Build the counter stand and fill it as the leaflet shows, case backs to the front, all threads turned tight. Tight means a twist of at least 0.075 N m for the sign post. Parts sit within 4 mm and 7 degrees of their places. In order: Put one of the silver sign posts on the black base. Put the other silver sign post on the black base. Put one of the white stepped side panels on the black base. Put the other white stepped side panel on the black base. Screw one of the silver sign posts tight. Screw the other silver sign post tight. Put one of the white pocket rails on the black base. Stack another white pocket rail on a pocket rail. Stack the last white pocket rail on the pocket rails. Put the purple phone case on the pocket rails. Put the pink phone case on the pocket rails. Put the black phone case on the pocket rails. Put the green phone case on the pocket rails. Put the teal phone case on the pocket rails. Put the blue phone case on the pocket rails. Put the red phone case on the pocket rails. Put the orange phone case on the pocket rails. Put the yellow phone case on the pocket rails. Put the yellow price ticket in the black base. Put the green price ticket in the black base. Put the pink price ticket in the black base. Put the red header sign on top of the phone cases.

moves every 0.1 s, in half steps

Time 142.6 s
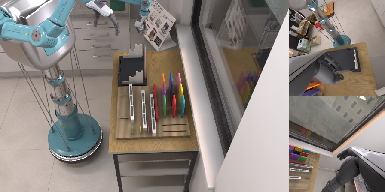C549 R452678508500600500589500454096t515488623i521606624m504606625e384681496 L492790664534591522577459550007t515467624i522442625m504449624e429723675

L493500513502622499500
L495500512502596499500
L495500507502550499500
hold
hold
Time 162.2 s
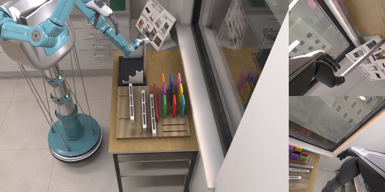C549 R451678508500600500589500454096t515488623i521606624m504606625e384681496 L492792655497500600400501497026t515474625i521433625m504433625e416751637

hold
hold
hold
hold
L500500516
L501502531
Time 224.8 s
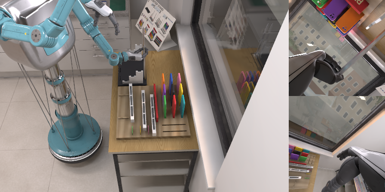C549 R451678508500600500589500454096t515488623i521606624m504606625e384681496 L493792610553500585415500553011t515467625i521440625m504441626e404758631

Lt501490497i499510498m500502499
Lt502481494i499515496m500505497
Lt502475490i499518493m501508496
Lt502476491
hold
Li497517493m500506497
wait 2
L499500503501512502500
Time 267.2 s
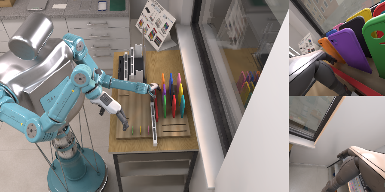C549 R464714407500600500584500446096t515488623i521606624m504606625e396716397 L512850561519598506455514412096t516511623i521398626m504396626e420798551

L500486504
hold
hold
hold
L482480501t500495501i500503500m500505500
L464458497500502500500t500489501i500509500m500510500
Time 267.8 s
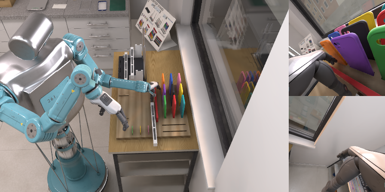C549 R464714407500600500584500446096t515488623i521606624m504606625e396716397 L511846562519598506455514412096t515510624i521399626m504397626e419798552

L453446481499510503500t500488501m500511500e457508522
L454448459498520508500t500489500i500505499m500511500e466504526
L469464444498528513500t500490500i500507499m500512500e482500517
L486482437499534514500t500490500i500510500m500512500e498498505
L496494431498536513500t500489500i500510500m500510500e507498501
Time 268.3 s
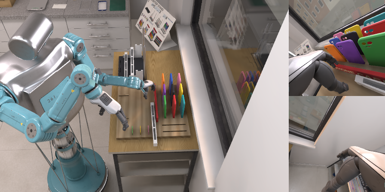C549 R464714407500600500584500446096t515488623i521606624m504606625e396716397 L502836551513599502438509422063t515492625i521413626m504415626e412799556

L499496432498536513500t500497500i500504500m500505500
L499494432498534513500t500498500i500504500m500503500
L499494432498534513500t500498500i500504500
L499496432496534514500t500496499i500503499m500502499
L499496432496536514500t500500499i500502500m500501500
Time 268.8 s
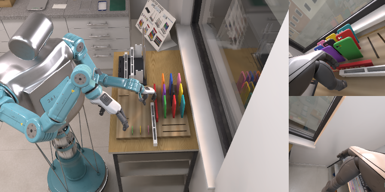C549 R464714407500600500584500446096t515488623i521606624m504606625e396716397 L501835533501600498417500445049t515486625i521421626m504421625e416799554

L501494431498536513500t500498500i500503500m500501500
L499496432498536513500t499500500i501500500m499500500
L499496432496534514500t500499500
L499496432496534514500i500499500
L501498431498534513500
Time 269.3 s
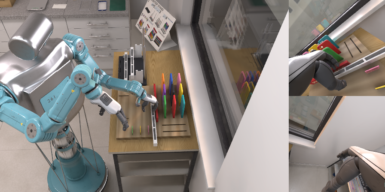C549 R464714407500600500584500446096t515488623i521606624m504606625e396716397 L501834515488599497404488474048t515485624i522422625m504422625e423797550

L507506434498534513500m501500500
L526526444497528511500
L543546458498522508500
L545550477
L536540494
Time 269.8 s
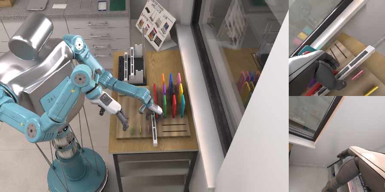C549 R464714407500600500584500446096t515488623i521606624m504606625e396716397 L508841502479598500402479496048t515485624i521422625m505422625e433794543

L519522501
L507508501
hold
L500500500500500500500
hold
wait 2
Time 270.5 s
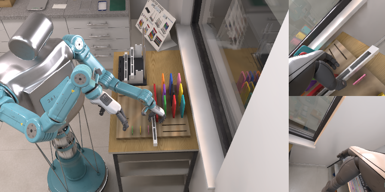C549 R464714407500600500584500446096t515488623i521606624m504606625e396716397 L510844502479598499402479496048t515485624i521422625m505422625e434793541

L498512501t500495500i500505500m500505500
L496524500
L493528499i500505500m500505500
L495528498t500496500i500505500m500505500
L495526498i500505500m500505500
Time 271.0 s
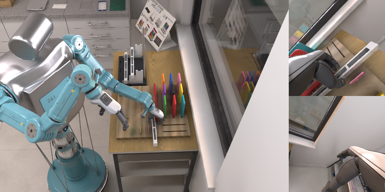C549 R464714407500600500584500446096t515488623i521606624m504606625e396716397 L509850502479598499402479496035t515479624i521429626m505429625e433794541

L495524498t500497500i500505500m500505500
L497516499t500496500i500505500m500505500
L498506501i500505500m500505500
Lt500496500i500506500m499505500
Lt500496500i500506500m499505500
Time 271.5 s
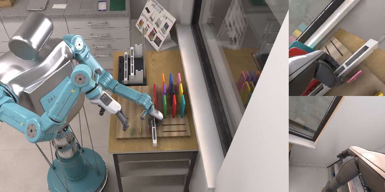C549 R464714407500600500584500446096t515488623i521606624m504606625e396716397 L508853502479598499402479496023t516474624i521437626m504436625e433794541

Lt500496500i500506500m500505500
Lt500501500i500501500m500505500
Lt500493498i500505498m500502499
Lt501485496i500509497m500503498
Lt502478494i499512496m500504497
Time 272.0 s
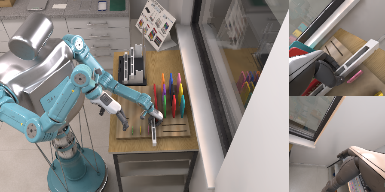C549 R464714407500600500584500446096t515488623i521606624m504606625e396716397 L508853502479598500402479496018t516473624i521440625m504439625e433794541

Lt502480494m501505497
Lt502480494i499514495m501507497
L500486500
L500462500
L498440505
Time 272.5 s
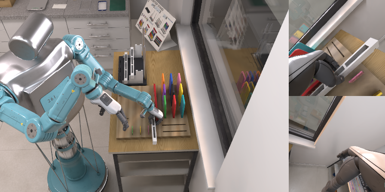C549 R464714407500600500584500446096t515488623i521606624m504606625e396716397 L508848502480598499402480496017t515471624i521440626m505439625e433794541

L494426515e503498526
L486428537501500497500
L473440567500500496500
L463452589500500496500
L460460600502498495500
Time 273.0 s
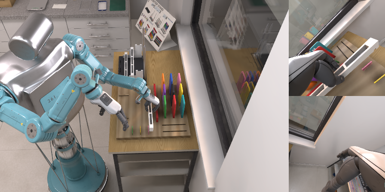C549 R464714407500600500584500446096t515488623i521606624m504606625e396716397 L502832517483599499401483496017t515471624i521440626m505439625e428795554

L461462602502498495500
L459462603502498495500
L459462603500500496500
L459464603500500496500
L459464603502498495500
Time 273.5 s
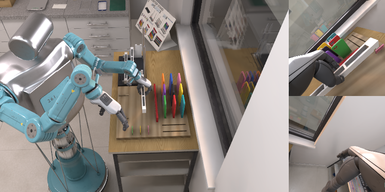C549 R464714407500600500584500446096t515488623i521606624m504606625e396716397 L491822544489599499401489495017t515471624i521440626m505439625e413792575

L459462603502498495500
L459462603502498495500
L461462602502500495500
L459464603502500495500
L459464603502498495500
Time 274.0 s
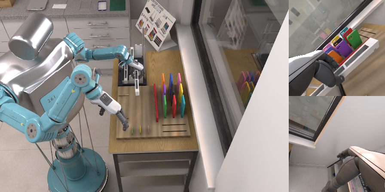C549 R464714407500600500584500446096t515488623i521606624m504606625e396716397 L480813571494600500400494494017t515471624i521440626m505439625e394785589

L459464603502498495500
L459462603502498495500
L464466605501498493500
L473476609501498493500
L489490612501498493500
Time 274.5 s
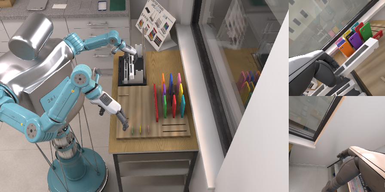C549 R463714407500600500584500446096t515488623i521606624m504606625e396716397 L472805596500600500400500493017t515471624i521440626m505439625e379776594

L508504612502498495500
L523516611502498495500
L534528607502498495500
L540534601503500494500
L539536595503500494500
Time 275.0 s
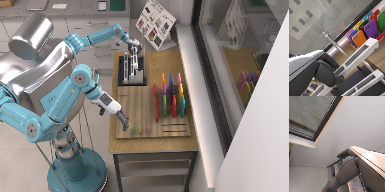C549 R464714407500600500584500446096t515488623i521606624m504606625e396716397 L478810624505600500400505492017t515471624i521440626m505439625e385773599

L531538572502498495500
L517540539
L506534510t503481494
hold
hold
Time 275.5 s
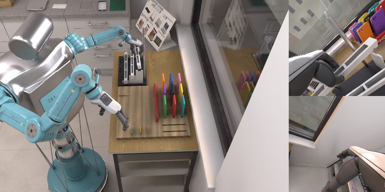C549 R464714407500600500584500446096t515488623i521606624m504606625e396716397 L482818634508600501401508491017t516472624i521440626m505439625e391773600

L500500500
L500500500
hold
hold
hold
L499498498504504495500
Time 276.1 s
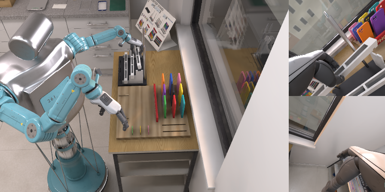C549 R464714407500600500584500446096t515488623i521606624m504606625e396716397 L482818634508600501401508491017t516471624i521440626m505439625e391773600

L499498498509508491500
L496498497509508488500
L496498497508508489500
hold
hold
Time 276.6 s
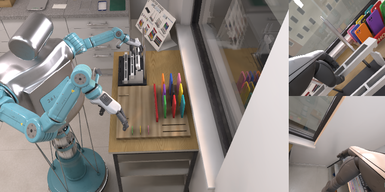C549 R464714407500600500584500446096t515488623i521606624m504606625e396716397 L482818634516599506401516498017t516472624i521440626m505439625e388775598

hold
hold
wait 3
L510510501
L518522499502502499500
L513526499
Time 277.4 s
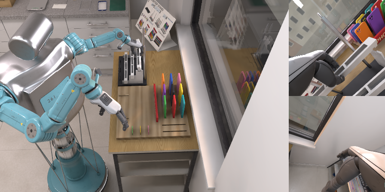C549 R464714407500600500584500446096t515488623i521606624m504606625e396716397 L484821634516598506401516499017t516472624i521440626m505439625e390776598

L504524500
L500514500
hold
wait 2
L498502501501500502500
L497504499
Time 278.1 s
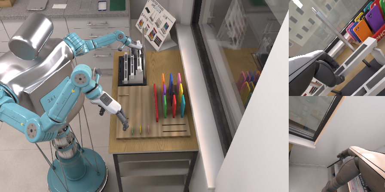C549 R464714407500600500584500446096t515488623i521606624m504606625e396716397 L484824634516599507401516499017t516472624i521440626m505439625e392777597

L495504498500500504500
L493502499500500509500
L500502500500500521500
L507504501500500532500
L510506501499500535500
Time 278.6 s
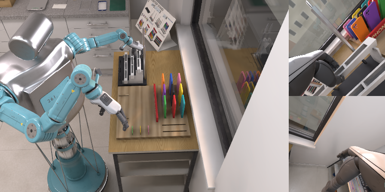C549 R464714407500600500584500446096t515488623i521606624m504606625e396716397 L484825634502600506400502499017t516471624i521439626m505439625e396774600

L508506502499500530500
L504506500501500518500
L503506501
L502504499
L502500499500500500500
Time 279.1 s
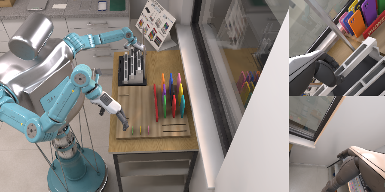C549 R463714407500600500584500446096t515488623i521606624m504606625e396716397 L484827634488599506401488499017t516471624i521439626m505439625e402770603

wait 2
L500502500t501490498i500507498m500503499
Lt500499500i500501500m500501500
Lt500501500i500499500m500499500
Lt500501500i500498500m500498500
Lt500502500i500498500m500497500
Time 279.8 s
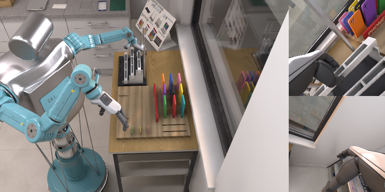C549 R464714407500600500584500446096t515488623i521606624m504606625e396716397 L485827634488599506401488499021t516474624i522437626m505438625e402770603

Lt500502500i500497500m500497500
Lt500507500i500491500m500492500
Lt499505500
Lt499502500
Li500498499
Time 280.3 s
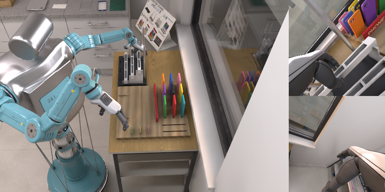C549 R464714407500600500584500446096t515488623i521606624m504606625e396716397 L485827634488599506401488499035t515479624i522428626m505429625e402770603

hold
hold
hold
L503472496t500497500i500502500m500503500
L501446493i499500500m500501500
L483428477499500498500t500491498i499504499m500503499
